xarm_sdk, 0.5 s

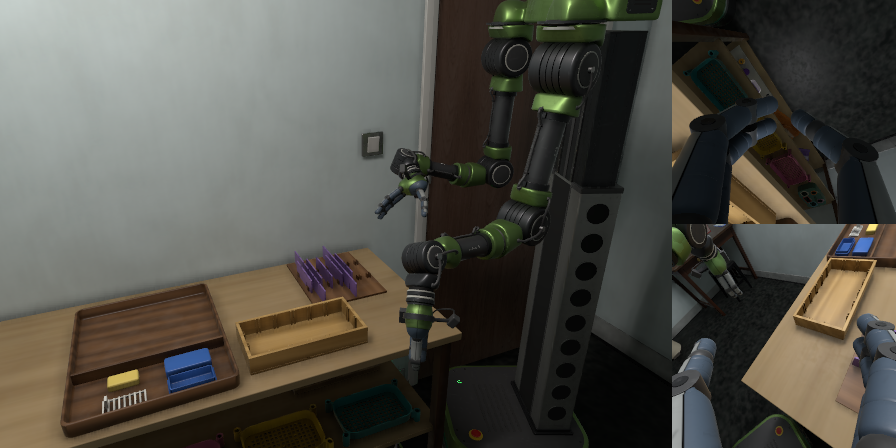R 433 83 1080, 38 79 -48, 83 -52 -19, 126, tips 0 -75 146, 12 74 147, -12 74 147. L 438 523 896, -1 -5 -100, 22 97 -5, 12, tips 0 15 146, 12 -14 146, -12 -14 146. Base. Camera 582 1387 1592, 3 -92 -39, -100 -3 -2
right.set_servo_cartesian([432.7, 82.9, 1080.2, -158.2, -58.8, 39.4])
right.set_gripper_position(850)
right.move_thumb(0.0, -74.9, 145.6)
right.move_index(11.5, 73.6, 146.7)
right.move_middle(-11.5, 73.6, 146.7)
left.set_servo_cartesian([437.5, 522.7, 896.4, -177.0, 0.1, 167.4])
left.set_gripper_position(82)
left.move_thumb(0.0, 15.3, 145.5)
left.move_index(11.5, -14.0, 146.4)
left.move_middle(-11.5, -14.0, 146.4)
base.move(0.0, 0.0, 0.0)

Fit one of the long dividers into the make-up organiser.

right.set_servo_cartesian([432.8, 83.5, 1080.1, -158.3, -58.7, 39.4])
left.set_servo_cartesian([437.7, 522.9, 896.3, -177.0, 0.1, 167.4])
left.set_gripper_position(86)
left.move_thumb(0.0, 15.7, 145.7)
left.move_index(11.5, -14.5, 146.7)
left.move_middle(-11.5, -14.5, 146.7)
base.move(-15.4, 43.0, -17.7)
